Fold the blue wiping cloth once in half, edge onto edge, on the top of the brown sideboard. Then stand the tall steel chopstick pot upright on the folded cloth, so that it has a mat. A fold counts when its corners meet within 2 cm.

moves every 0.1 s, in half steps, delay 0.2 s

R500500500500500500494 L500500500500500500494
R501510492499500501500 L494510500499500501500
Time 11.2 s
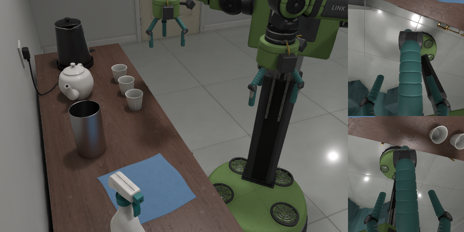C536 R496601493500600500408500539102e483569557 L559601411500600500408500538102e626554427

R498524480497502503489 L485524498497502505490
R500550460495502507500 L469548498492502512500
R497574439494504511491e493486471 L452574494488504519492
R496592423492504512500e490488455 L438592493484504525500
R498604413489504515492e488492441 L431604492481506527491
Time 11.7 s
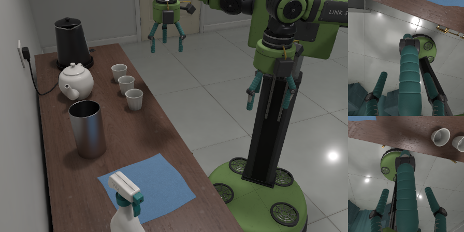C536 R496609487496600498408497540079e483567555 L554609410494600496408496540080e626557426

R497608409489506515500e487496428 L427608493480506529500
R498610408488506516491e488498423 L427610493480506529491
R498608408488506516500e491496412 L427610496481506530500
R500608409486504515492 L427608496481506530492
R498608408486504515500 L427608496481506530500
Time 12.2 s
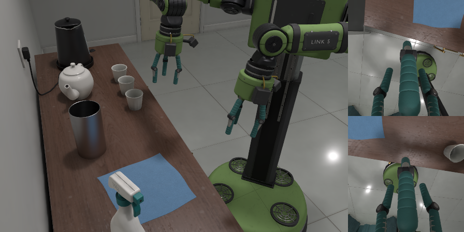C536 R495629469486599492411490544060e481565541 L540629409475596484412485544060e624568424

R497610409486504515492e502522400 L428608494481506530491
R497610409488506516500e506532396 L425608494481506530500
R497610409488506516492e514540392 L425610494480506531493
R498608411488506516500e521542391 L428606494480506529500
R498604413489504515500 L431602494480506529500
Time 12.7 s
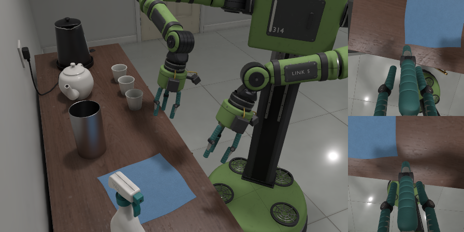C536 R495648454476596486413485547039e481569521 L528648408459587475417475549039e619583427

R497588425489504512500 L442584495483504523497
R499566442492502509500 L458564497488502519500
R499542463494502505500 L475538498492502512500e480530520
R500520482496500504497 L489520499
hold
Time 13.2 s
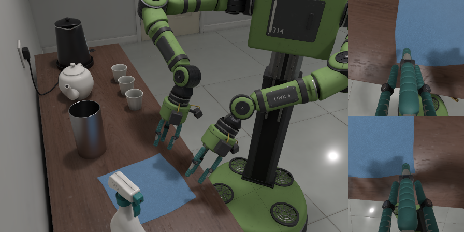C536 R495665440468593482416481550039e486576505 L517664407446578468422468555036e613596433

hold
hold
hold
hold
R497502497500502500500 L498502494
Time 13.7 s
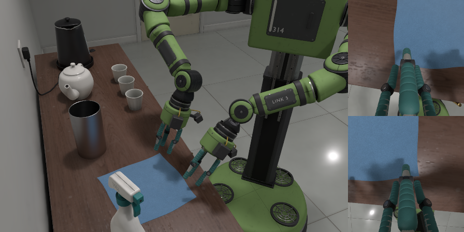C536 R495666439468593481416481550036e486576504 L516665407444576467423468555036e613596433

R495506494 L496504490
L495506488
L496504493
hold
hold
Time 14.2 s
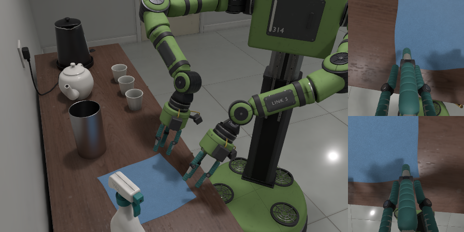C536 R494666438468593481416481551036e487577503 L516666405445577467423468555036e612597434

hold
R492518497 L489518499
R481536493 L477536499
R476550494 L473548500
R479550494 L477548499
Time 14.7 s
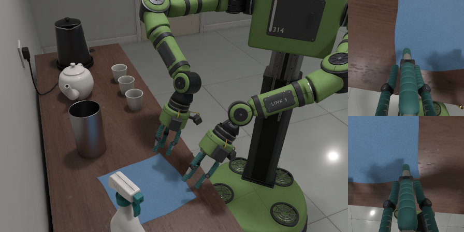C536 R493668438467593481416481551036e487578503 L515668405444577468423468555036e610598436

R487542498 L487540501
R494532500 L496532498
R500520500 L500522500
R500512500
hold
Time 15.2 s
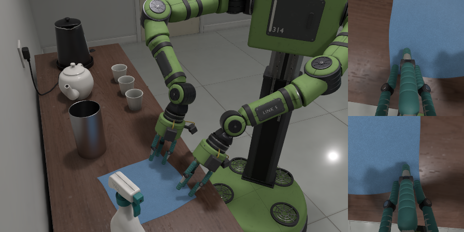C536 R491675437467592480416481551035e488582501 L512675405444576467423467556036e605603443

hold
R499510501
hold
R499510501503500500493 L501512499500500497493
R500512500 L501514501
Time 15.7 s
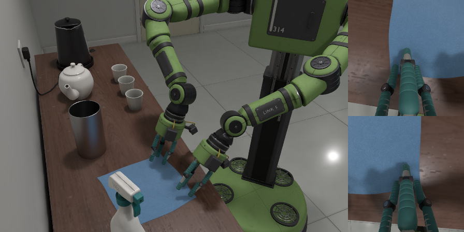C536 R491675437467592480416482551035e488582501 L512675406444576467424467556036e604604444

R503512497503500500490 L500516506501500499490
R506514498 L501516504501498499493
R506514498503500500490 L500516506501498499490
R507514496 L500516506
R506512495503500500495 L496514511500500497494
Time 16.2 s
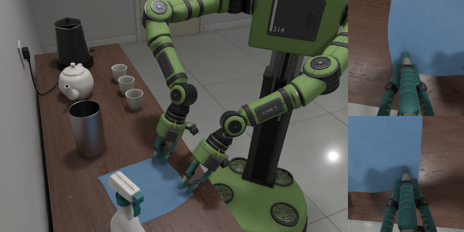C536 R492676436468592480416482551013e489583500 L512676407444576467423467555014e604604444

R506514495 L498516513
R506512495501500499495 L496514511501500499495
R506514495501500499500 L498514510
L498514507
R503512497 L500514506501500499500
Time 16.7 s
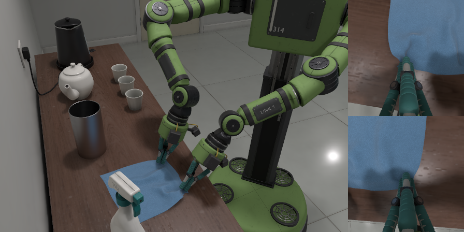C536 R493677435468592480416482551004e489583499 L511676408444576467423468555003e604605445

R503510500 L500510506
R501492501 L500494506
R500472500 L500472503
R499448501 L500450500e516460464
R499434499 L501432499e518450460
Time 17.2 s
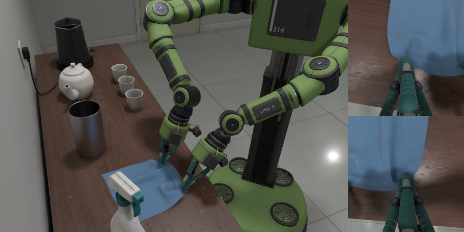C536 R494675435468593481416481551004e489583499 L511675409445577467423468555003e605604443

R501444501 L503444503
hold
hold
hold
hold
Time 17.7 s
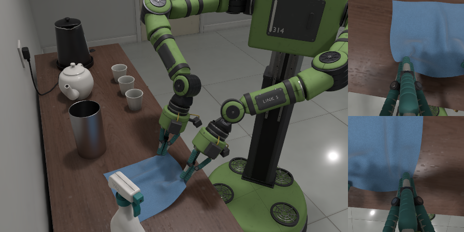C536 R494667435468593481416481551004e488578501 L511667409445577467423468555003e607597438

hold
hold
hold
hold
hold
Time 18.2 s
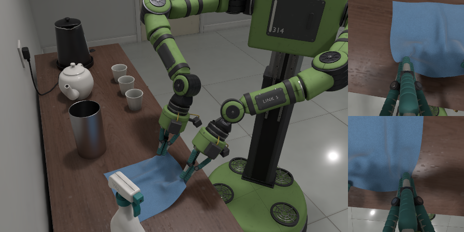C536 R494667435468593481416481551004e488578501 L511667409445577467423468555003e607597438

hold
hold
L500500500
hold
hold
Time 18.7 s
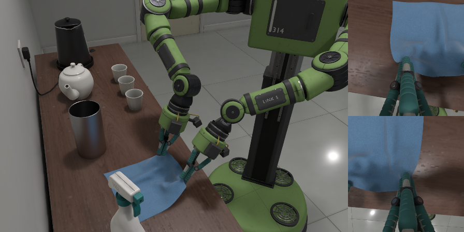C536 R494667435468593481416481551004e488578501 L511667409445577467423468555003e607597438

hold
hold
hold
hold
hold
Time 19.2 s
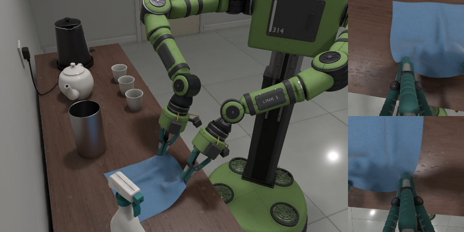C536 R494667435468593481416481551004e488578501 L511667409445577467423468555003e607597438

hold
hold
hold
hold
hold
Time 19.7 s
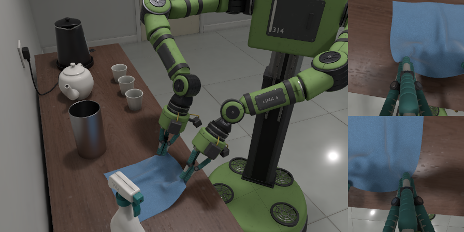C536 R494667435468593481416481551004e488578501 L511667409445577467423468555003e607597438

hold
hold
hold
R503496500 L503496500
R510478505 L510480505
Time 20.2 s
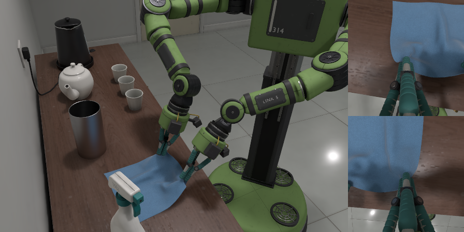C536 R494667435468593481416481551004e488578501 L511667409445577467423468555003e607597438

R521456511 L521456508
R534426520 L535426515
R546402528e492446521 L547402520e556430442
R553386530 L554386524
R556382533 L557378525
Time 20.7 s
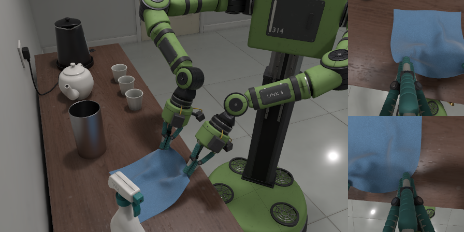C536 R498658438468593481416482551004e486574504 L515658411445576467423468555003e613592432

R556382533 L558378526
R556382533 L557380525e562420464
R552388531e503460513 L554386524e555422475
R548398530e506448513 L548396521e548428482
R537424523 L537422518
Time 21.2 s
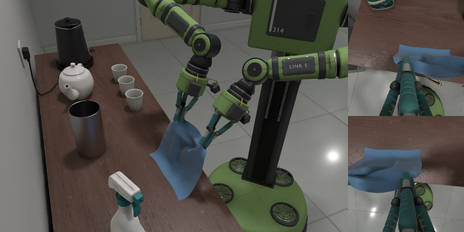C536 R509635444468593480416482551004e486562508 L526635415444576467423468555003e625576424

R522450513 L522450510
R500488500 L500488497
R478518487 L480518486
R459544478 L460544476
R447562470 L447562470499500501500
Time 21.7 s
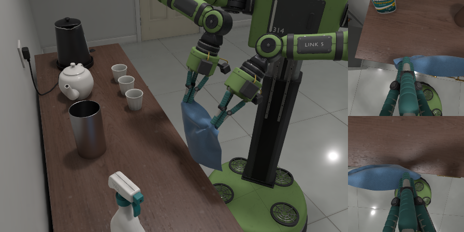C536 R513626446468593481416481551004e487558509 L530625417445577467423468555003e629570422

R440570465 L440570465497500505500
R436576464 L436578464494500511500e449558524
R433580461 L433580461491500516500
R430584460 L432584459487500522500
R430586460 L432584459484500525500
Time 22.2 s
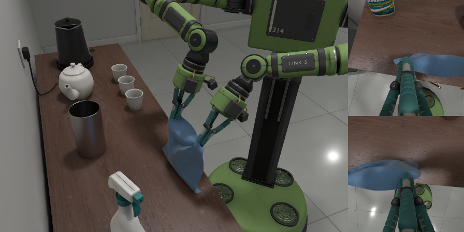C536 R500640439468593482416481551004e486564507 L518640410441573465425466556003e620580426

R430586460 L433586461486500526500
R436586464 L438586464486500523500
R447582470 L449584470491500516500
R474568486 L475570484497500503500
R503550503 L503552500505500490500
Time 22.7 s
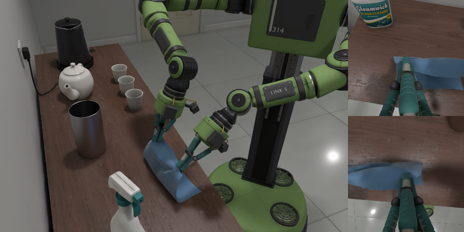C536 R489655432468593482416481551004e487573503 L506655403432561460430460559003e611597435

R525536516 L525536513511500479500
R536528522 L536530519514500474500e499478493
R538528525e502508496 L539528519516500473500
R537528523 L537528518517500471500
R535528525 L537528521517500471500
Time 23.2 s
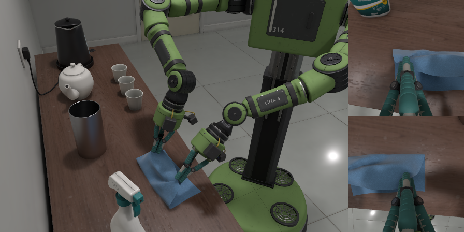C536 R492664434468593481416481551004e487577502 L510664405440572465425465557003e608597438

R536526522 L537526518516500473500
R531524520 L533522516513500475500
R526520517 L526518514510500481500
L516512509508500488500
hold
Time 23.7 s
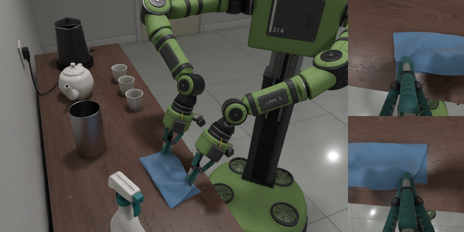C536 R498669438468593481416482551004e488579501 L516668408452583472421472554003e607596438

hold
hold
hold
hold
hold
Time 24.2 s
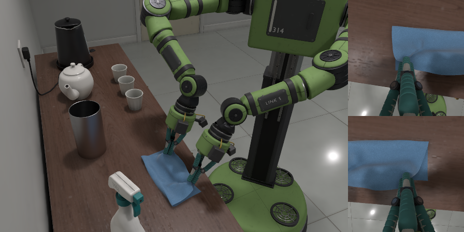C536 R499669439468593481416482551004e488579501 L517669409454585474420473553003e607596438

R494500508 L497500503496498504500
R488502513500498500500 L494502508494496508500
R482508519500496500500 L492508512492496509500
R480516520 L492516512492496509500
R484524515500496500500 L492524509495496507500
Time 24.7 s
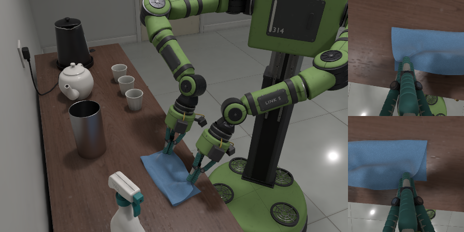C536 R497670440468593480415482550004e487579503 L516670410451582471420471553003e608596437

R491528508 L494528505
R496530501 L498530504
R503528497 L498528504
R506526495 L498524507
R507522493501500501510 L497522508499500499511
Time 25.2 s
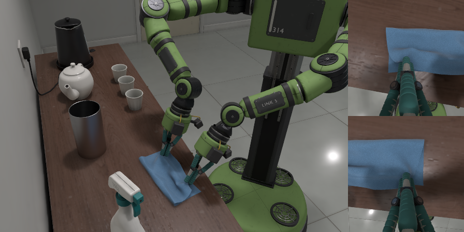C536 R496674441469593480415482549004e487581503 L515674412450581469420470552003e607600439

R502514496 L497514505
R497506500500500500521 L499506499500500500522
R490506506 L500504494
R487506509501500499512 L502506487501500499511
R482506510 L503504482
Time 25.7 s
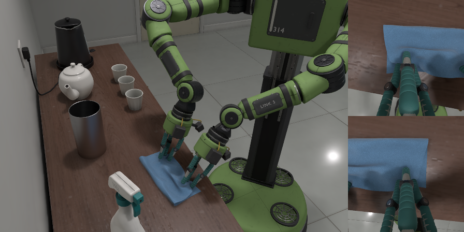C536 R497676440468592479415481549024e488582502 L515675412449580469420470552023e606601441

R484506512501500499511 L503504482501500499510
R482506510 L504502480
R485506508 L501502483
R487506506 L501502486
R491504505 L501500492
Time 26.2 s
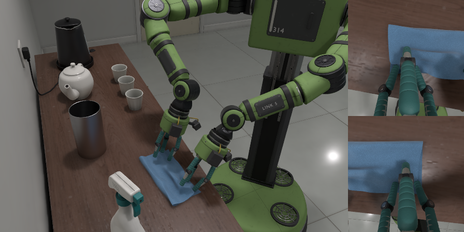C536 R494675442469593479415482549044e486582505 L515675409450581469420470552042e606601440

R494488505 L500486497e502482490
R500468506 L506466500
R514438509 L523438514
R527416516 L544418528
R534414520 L557414535
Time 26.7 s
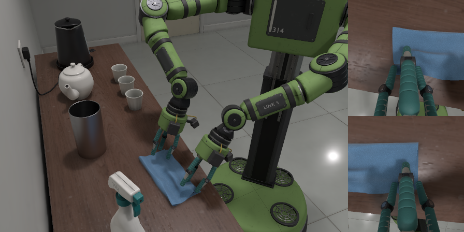C536 R494670443469593480415482549045e485580507 L516670409450581469420471552045e608597437

R534426520 L555424534
R522452513 L537450523
R511476506 L518474514
hold
hold
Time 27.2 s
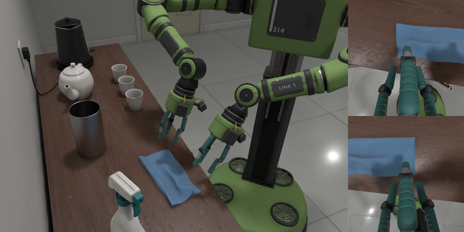C536 R499659446468593480415482549045e484574511 L525658414450581469420470552045e619588428

hold
hold
R489480499501498501500e500484503 L517500498e509490492
R473460497503496503500 L536498495
R451426493505494506500 L567496488
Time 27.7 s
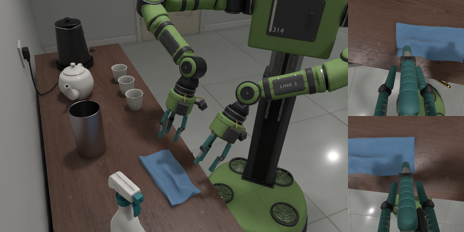C536 R498657446468593480415481549045e484574511 L525658414450581469420470552045e619587428

R435402493508494506503 L593494482
R423382491509492508503 L612494478
R414378491509490508500 L619494477e608480465
R402388488509488510500 L617494479
R387404488509488510500 L609494481
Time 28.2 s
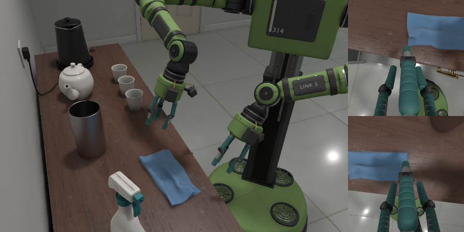C536 R485638445465592483413475543048e483566517 L544657411450581469420470552045e635584421

R370430487511488512500 L587496484
R359452486512488511500 L563498490
R355474484513486512500e505492485 L534498494
R358488484512486513500
R382498487509488510500
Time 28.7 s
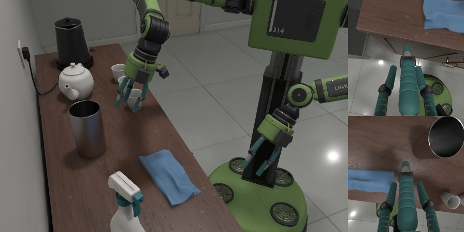C536 R460626442460591487412466534048e483562519 L559656408450581469420470552045e650582418

R411500490505492509503
R449502494
R476500497501498504500
hold
hold
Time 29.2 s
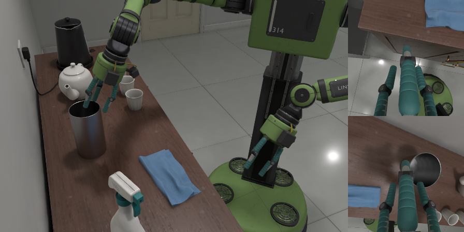C536 R446626440457589488412461528051e483563515 L559656408450581469420470552045e651582418

hold
hold
hold
R492516499
R482532497
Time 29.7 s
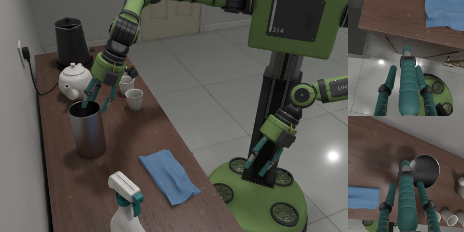C536 R445626440456589488412461528051e484563515 L559656408450581469420470552045e651582418

R469554495
R462566493
R461572492
R464568492
R472554493
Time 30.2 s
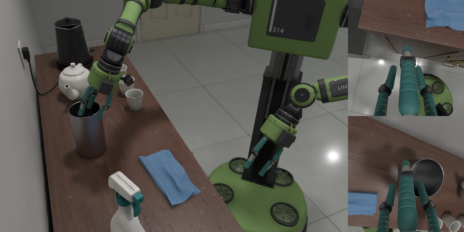C536 R440635439456589488412461528051e484567512 L559656408450581469420470552045e651582418

R479542494
hold
R494514500
hold
R500500500500500500479
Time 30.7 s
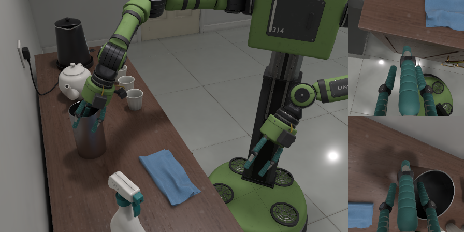C536 R436643438456589488412461528051e485572508 L559656408450581469420470552045e651582418

hold
hold
hold
R500500500500500500486
hold
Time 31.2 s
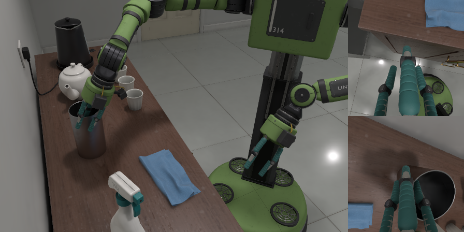C536 R436643438456589488412461528027e485572508 L559656408450581469420470552045e651582418

hold
hold
R500500500500500500484
hold
hold
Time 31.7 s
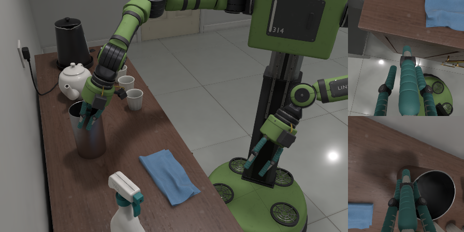C536 R436643439456589488412461528009e485572508 L559656408450581469420470552045e651582418

hold
R499498499
R499486499
R499472499
R500452500
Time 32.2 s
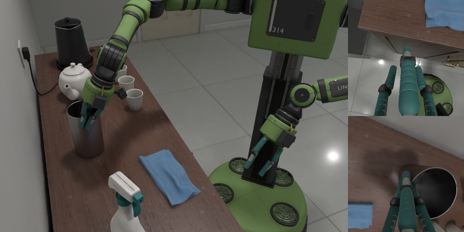C536 R436643438457589488412461528009e485572508 L559656408450581469420470552045e651582418

R501442501
R503450503
hold
hold
hold
